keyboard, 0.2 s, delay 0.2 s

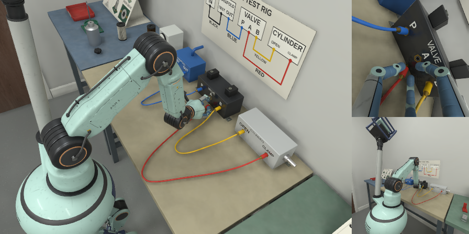R 162 889 920, 57 38 73, 81 -40 -42, 26, tips 0 -21 147, 18 11 147, -18 11 146. Base. Camera 924, 2 73 68, 100 -2 0

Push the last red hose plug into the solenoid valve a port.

> k1 j1 z8 middle -1 1 0
